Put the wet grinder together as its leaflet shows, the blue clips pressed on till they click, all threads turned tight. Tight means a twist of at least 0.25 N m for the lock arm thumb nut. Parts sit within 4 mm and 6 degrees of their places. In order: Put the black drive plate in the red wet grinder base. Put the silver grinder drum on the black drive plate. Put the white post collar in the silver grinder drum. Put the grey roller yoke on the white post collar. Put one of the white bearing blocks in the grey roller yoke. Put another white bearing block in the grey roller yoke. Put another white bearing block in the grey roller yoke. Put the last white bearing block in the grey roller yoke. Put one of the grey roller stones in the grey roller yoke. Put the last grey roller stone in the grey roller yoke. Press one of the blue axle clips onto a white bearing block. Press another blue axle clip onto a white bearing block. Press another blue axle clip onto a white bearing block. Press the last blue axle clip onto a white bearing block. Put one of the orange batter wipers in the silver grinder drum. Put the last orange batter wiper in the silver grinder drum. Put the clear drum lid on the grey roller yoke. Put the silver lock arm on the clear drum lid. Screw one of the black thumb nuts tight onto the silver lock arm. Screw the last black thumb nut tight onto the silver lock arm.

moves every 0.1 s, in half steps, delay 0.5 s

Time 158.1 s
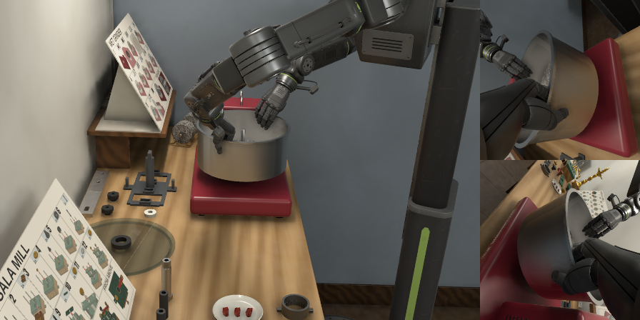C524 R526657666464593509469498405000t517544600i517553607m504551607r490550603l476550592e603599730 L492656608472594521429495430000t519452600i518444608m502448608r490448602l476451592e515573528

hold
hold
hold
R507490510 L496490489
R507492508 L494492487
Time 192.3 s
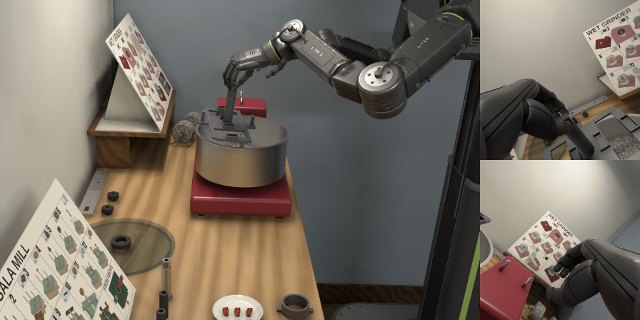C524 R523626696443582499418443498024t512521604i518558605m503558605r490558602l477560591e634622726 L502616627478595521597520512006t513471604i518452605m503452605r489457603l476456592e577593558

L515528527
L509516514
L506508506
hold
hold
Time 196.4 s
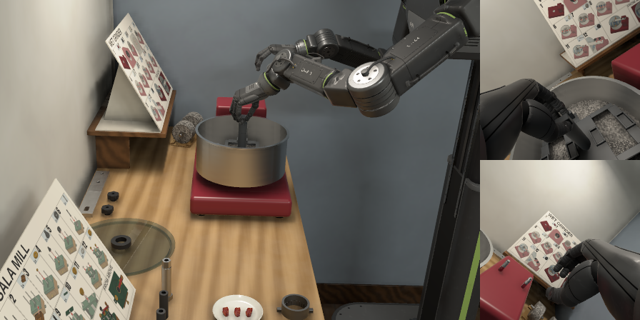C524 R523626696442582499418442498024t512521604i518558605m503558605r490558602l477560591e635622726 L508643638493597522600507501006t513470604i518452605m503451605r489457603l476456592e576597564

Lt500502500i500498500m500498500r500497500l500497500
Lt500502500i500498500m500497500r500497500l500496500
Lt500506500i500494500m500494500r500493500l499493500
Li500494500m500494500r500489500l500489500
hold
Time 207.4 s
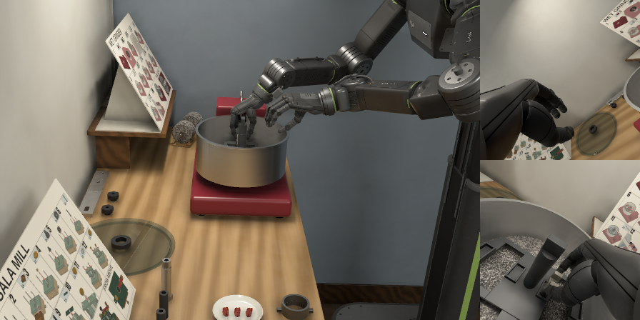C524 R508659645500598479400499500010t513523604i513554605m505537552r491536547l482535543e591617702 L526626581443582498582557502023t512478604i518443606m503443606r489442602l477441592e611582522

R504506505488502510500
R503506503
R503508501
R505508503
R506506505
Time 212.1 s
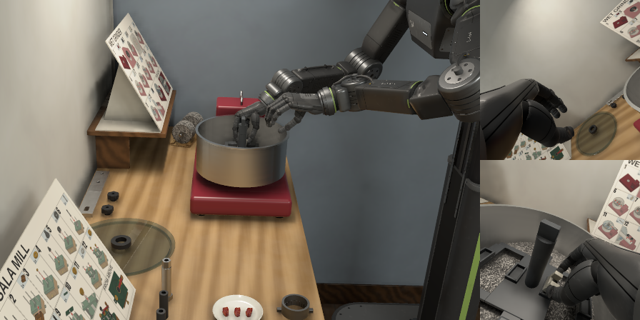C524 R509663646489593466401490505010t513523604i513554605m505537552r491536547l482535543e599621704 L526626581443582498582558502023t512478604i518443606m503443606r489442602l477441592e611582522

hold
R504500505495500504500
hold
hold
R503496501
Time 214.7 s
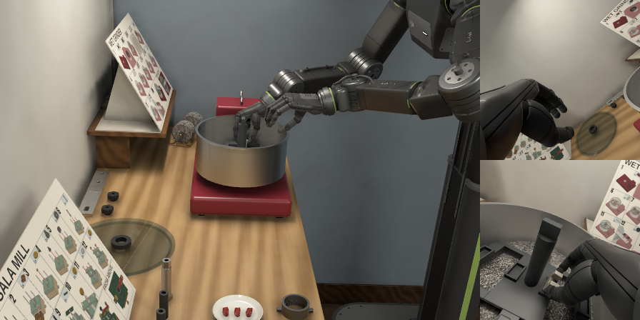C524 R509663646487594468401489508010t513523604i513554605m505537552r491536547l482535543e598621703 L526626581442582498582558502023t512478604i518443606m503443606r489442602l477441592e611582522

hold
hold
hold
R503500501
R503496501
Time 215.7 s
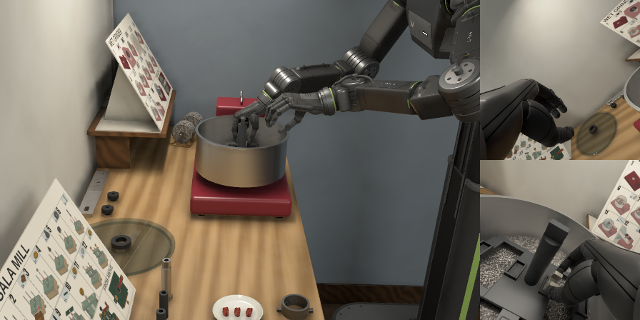C524 R509663646492596473400494507010t513522604i513554605m505537552r491536547l482535543e596620702 L526626581443582498582558502023t512478604i518443606m503443606r489442602l477441592e611582522

R503498501
hold
R503498503497500503500
R503498503492500507500
R503498503488500508500
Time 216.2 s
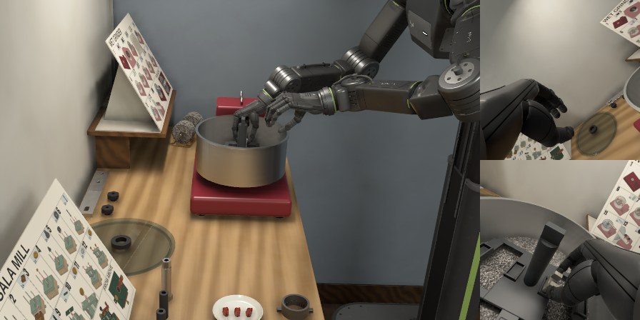C524 R509662646492596473400494507010t513522604i513554605m505537552r491536547l482535543e596620702 L526626581443582498582558502023t512478604i518443606m503443606r489442602l477441592e611582522

R505500503488500508500
R504502501490500507500
R503506501
R503508503
R506506505
R506504505505500496500
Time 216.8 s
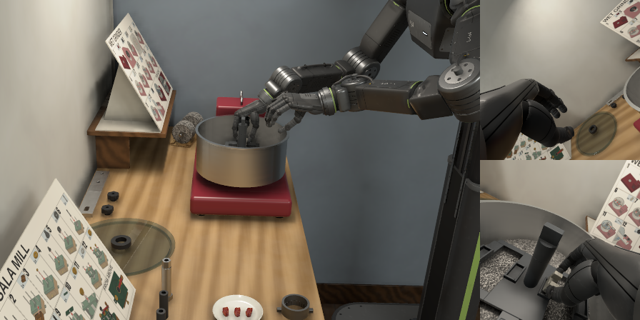C524 R509662646489594468401491508010t513522604i513554605m505537552r491536547l482535543e598621703 L526626581443582498582557502023t512478604i518443606m503443606r489442602l477441592e611582522

R502504499515500487500
R496506495523500480500
R493508490528500476500
R503500503495500504500
hold
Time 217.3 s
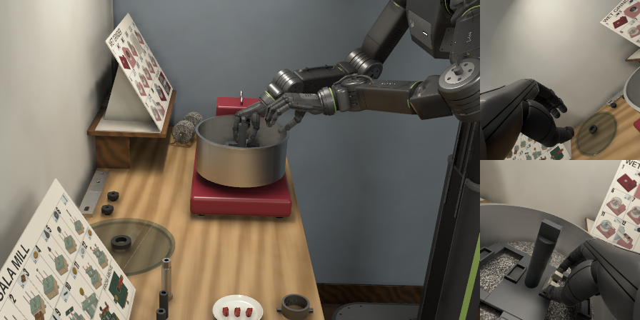C524 R509663646487593466401489508010t513523604i513554605m505537552r491536547l482535543e599621704 L526626581443582498582558502023t512478604i518443606m503443606r489442602l477441592e611582522

hold
hold
hold
hold
R501496502
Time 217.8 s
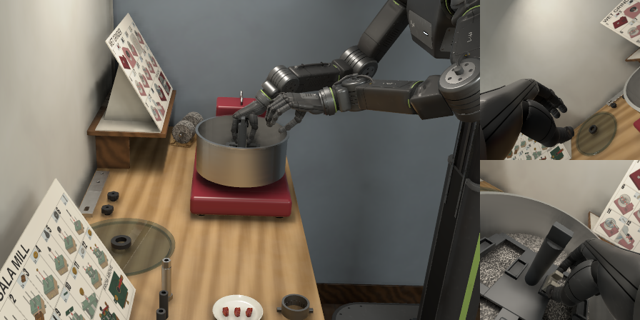C524 R509663645493596473400495507010t513523604i513554605m505537552r491536547l482535543e597620702 L526626581443582498582557502023t512478604i518443606m503443606r489442602l477441592e611582522

R501492502
R501490502
hold
hold
R503498501
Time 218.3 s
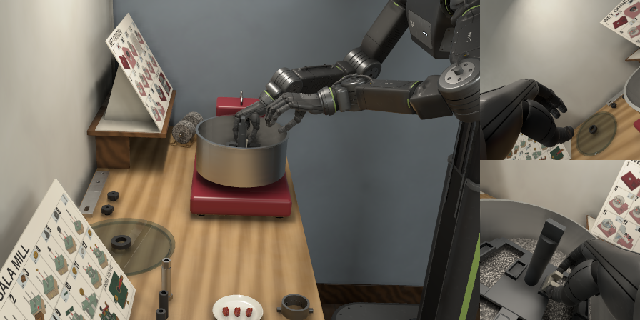C524 R509663646490595469401492508010t513523604i513554605m505537552r491536547l482535543e598621703 L526626581443582498582558502023t512478604i518443606m503443606r489442602l477441592e611582522

hold
hold
R503498501501502502500
R503498501497504505500e501500504
R503498501496506508500
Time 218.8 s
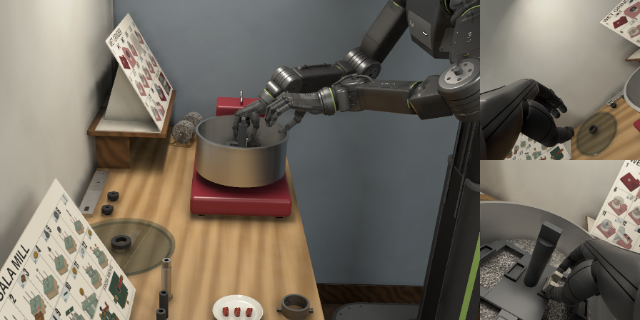C524 R509662646490595469401492508010t513523604i513554605m505537552r491536547l482535543e598621703 L526626581443582498582558502023t512478604i518443606m503443606r489442602l477441592e611582522

R503500501e499498511
R503504501497504505500e497498509
R503506501
R503508503
R506504506
R506504505505500496500
R502504499513500488500
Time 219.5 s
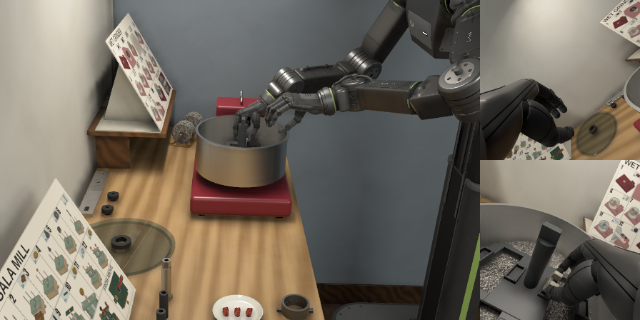C524 R509662645486594468401488511010t513523604i513554605m505537552r491536547l482535543e598621704 L526626581443582498582557502023t512478604i518443606m503443606r489442602l477441592e611582522

R496506495521500481500
R491508492528500475500
R501500502499500503500
R506498505488500510500
R509500508
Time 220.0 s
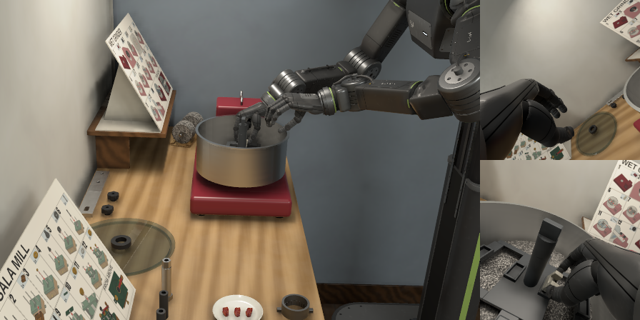C524 R509663646486594469401489511010t513523604i513554605m505537552r491536547l482535543e598620704 L526626581442582498582558502023t512478604i518443606m503443606r489442602l477441592e611582522

hold
hold
hold
R503496501
R503492501
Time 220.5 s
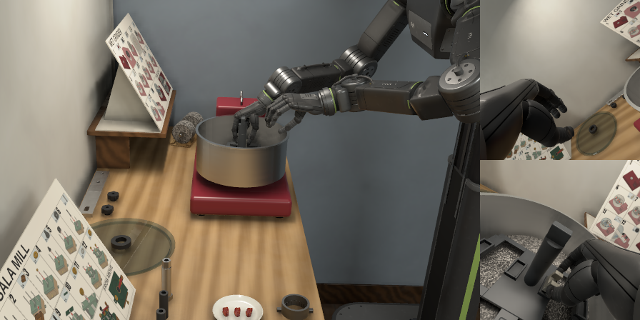C524 R509663646489596473401492511010t513523604i513554605m505537552r491536547l482535543e596620703 L526626581443582498582557502023t512478604i518443606m503443606r489442602l477441592e611582522

R501492504
hold
hold
R503496501
hold
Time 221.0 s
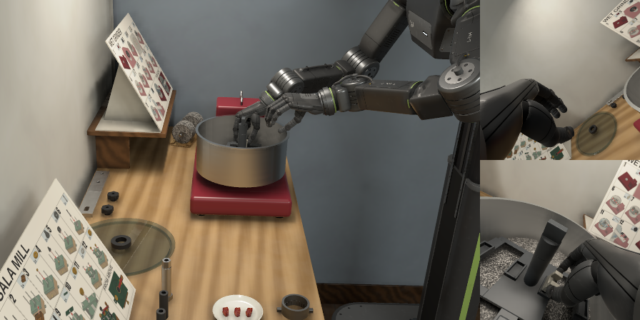C524 R509662646488595472401491511010t513523604i513554605m505537552r491536547l482535543e597620703 L526626581443582498582557502023t512478604i518443606m503443606r489442602l477441592e611582522

hold
R503498501499500503500t500515495
R504498501495502506500
R504498501494504508500
R506502500
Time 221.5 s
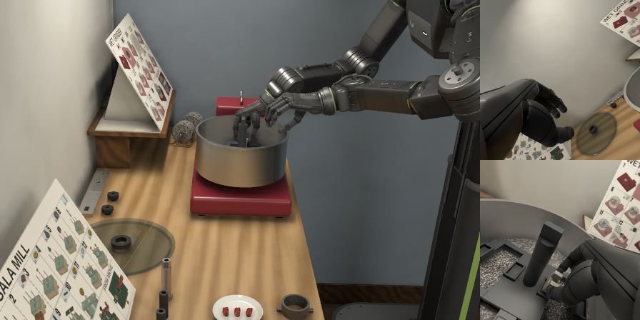C524 R509662646488595472401491511010t513523604i513554605m505537552r491536547l482535543e597620704 L526626581443582498582558502023t512478604i518443606m503443606r489442602l477441592e611582522

R504504501497502505500
R503506501
R503506503
R506504505
R506502505503502497500
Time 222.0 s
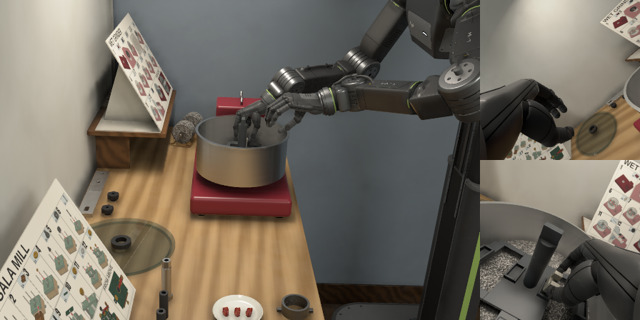C524 R509661646485594470401488513010t512523604i513554605m505537552r491536547l482535543e598621704 L526626581443582498582557502023t512478604i518443606m503443606r489442602l477441592e611582522

R502502499513502488500
R496504495521500479500
R491506492526500475500
R491506492523500478500
R496504495515500487500
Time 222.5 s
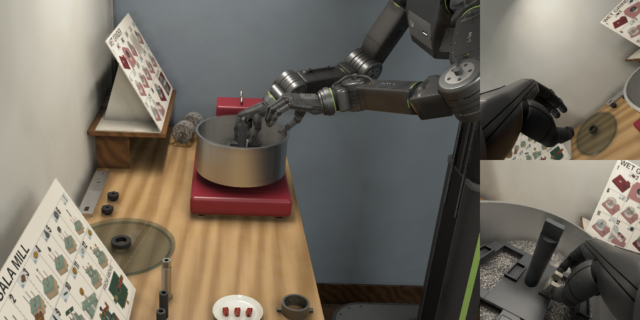C524 R510663646484594470402487513010t512523604i513554605m505537552r491536547l482535543e599621704 L526626581443582498582557502023t512478604i518443606m503443606r489442602l477441592e611582522

R500502500
R503500501503500497500
hold
hold
Rt502514496
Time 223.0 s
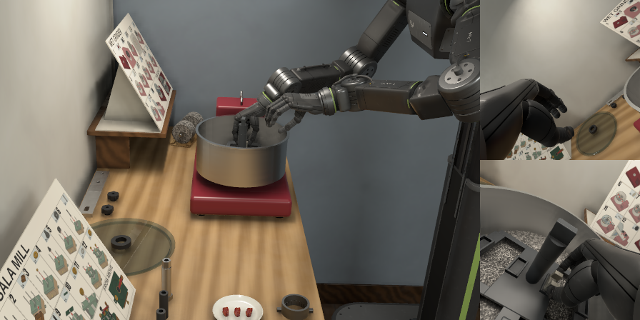C524 R509664645497598483401499513010t512523604i513554605m505537552r491536547l482535543e592618698 L526626581443582498582557502023t512478604i518443606m503443606r489442602l477441592e611582522

hold
Rt502511497i502488496
Rt501504499i501495499
R503498501t499500500i500501500
Rt499499500
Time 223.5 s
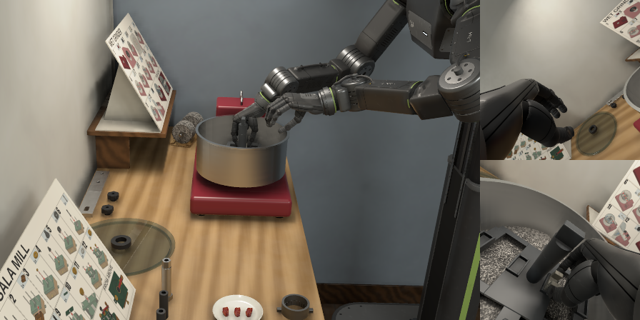C524 R509664645499599485401501513010t512523604i513554605m505537552r491536547l482535543e591618697 L526626581443582498582557502023t512478604i518443606m503443606r489442602l477441592e611582522

Rt500499500i500502500
Rt500498500i500502500
Rt500495500i500506500m500500501r500500501l500500501
Rt500495500m500499505r500500503l500499502
Rt501497500m500500506r500497504l501498503
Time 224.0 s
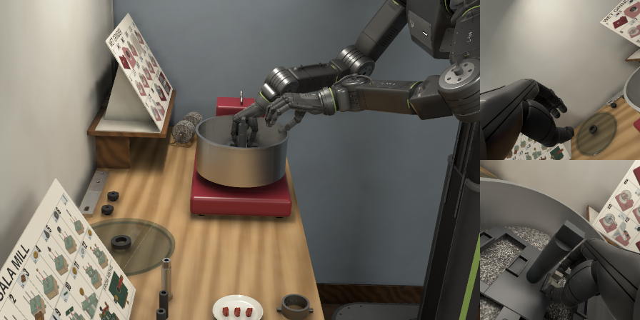C524 R509664645499599485401501513013t512521604i512556606m505537552r491536547l482535543e592618697 L526626581443582498582557502023t512478604i518443606m503443606r489442602l477441592e611582522

Rm500500506r500499505l500499504 Le505510503
Rm500500505r500499503 Le521530508
Rm500500504r500500502l500500502 Le538550515
Rr500500502l500500501 L503498503e549564522
Rl500500501 Le556574531
Rr500500502l500500501 Le559580540
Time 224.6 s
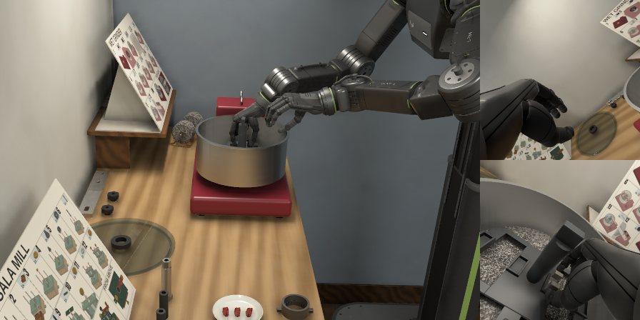C524 R509664644499599485401501513020t512517604i512562606m505537558r492534551l482533546e592618697 L526626581442582498582558502023t512478604i518443606m503443606r489442602l477441592e612583522

Rr500500502l501500501 Le562586552
Rl501500501 Le565590566
Le564592578
Rl500500501 Le562590592
Le556586604
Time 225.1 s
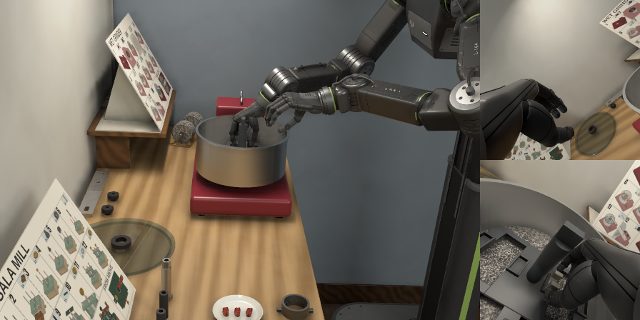C524 R509664645499599485401501513020t513516604i513562606m506537562r492534554l481533548e592618697 L526626582443582499582557502023t512478604i518443606m503443606r489442602l477441592e621595527

Le550580614
L502500499e537564604
Le522538571
hold
hold
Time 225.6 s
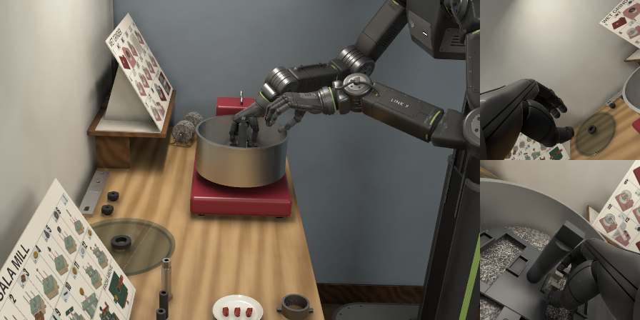C524 R509664645499599485401501513020t513516604i513562606m506537562r492534555l482533549e591618697 L526626582443582499582557502023t512478604i518443606m503443606r489442602l477441592e634613542

hold
L503498501
hold
R503488503t500497501i500502500
R504464507499500503500
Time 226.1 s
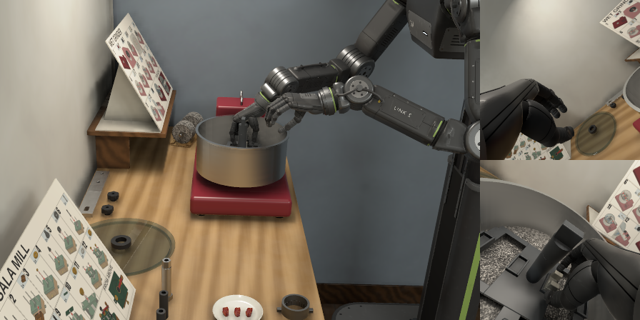C524 R509664645499599485401501513020t513516604i513562606m506537562r492534555l482533550e591618697 L526626581443582498582557502023t512478604i518443606m503443606r489442602l477441592e639620555

R511434513500500506500t500498500
R521406527500498513500e510502545
R531386539499498517500e515504560
R538376547500498521500e519502567
R541372552501500523500e520500563
R541370552501500523500e524500549
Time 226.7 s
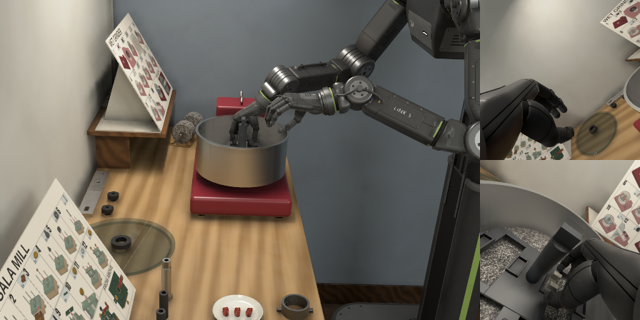C524 R509661645498599485401500513024t512514605i513564606m505537562r492534555l482533550e592618698 L526626581443582498582557502023t512478604i518443606m503443606r489442602l477441592e639621555

R544374553499498523500e560530492
R546382565500498525500e588546454
R549400583505496523500e602550430
R551424597519490519500e600542412
R552454607529484514500e587530431
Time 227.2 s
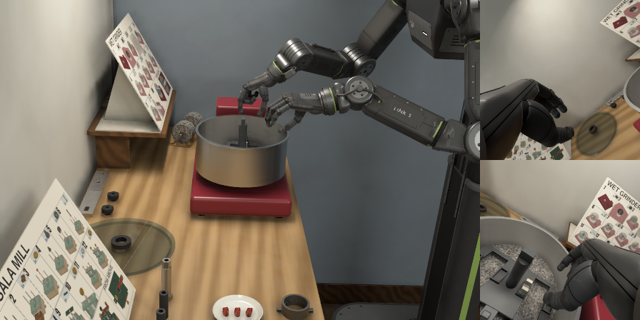C524 R515635654483597485402485512024t512514604i513564606m505537562r492534555l482533550e596618711 L526626582443582498582558502023t512478604i518443606m503443606r489442602l477441592e639621555

R551480616539480511500e570514516
R551500622542478508500e561498594
R553512628544476507500
R556518631544474505500
R556518631542474506500
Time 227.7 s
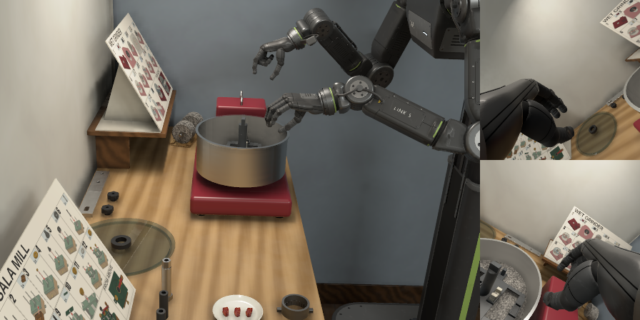C524 R523616668470595487405471506024t513514604i513564606m505537562r492534555l482533550e614627699 L526626581443582498582558502023t512478604i518443606m503443606r489442602l477441592e639621555

R555518627542474506500
R553522624542474506500
R548528619542474506500
R542538615542474508500
R532554609537476503500
